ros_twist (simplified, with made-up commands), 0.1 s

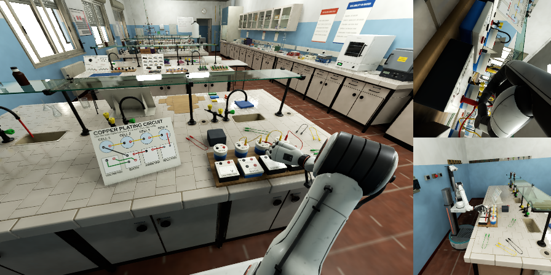R 635 -385 1011, 88 -32 -36, 36 93 6, 0, tips 23 57 155, 27 75 157, 10 64 89, -14 61 80, -31 59 72. Base. Camera 27 138 1599, 80 -15 -58, -18 -98 0

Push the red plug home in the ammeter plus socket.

twist: {linear: {x: -0.003, y: -0.003, z: -0.002}, angular: {x: 0.00, y: 0.00, z: 0.00}}
gripper: {position: 0.008}
thumb: {thumb_x: 0.000, thumb_y: -0.096, thumb_z: 0.019}
index: {index_x: -0.009, index_y: 0.096, index_z: 0.005}
middle: {middle_x: -0.005, middle_y: 0.006, middle_z: 0.035}
ring: {ring_x: 0.000, ring_y: -0.001, ring_z: 0.039}
little: {little_x: -0.001, little_y: -0.008, little_z: 0.041}
cmd_vel: {linear: {x: 0.000, y: 0.000}, angular: {z: 0.00}}
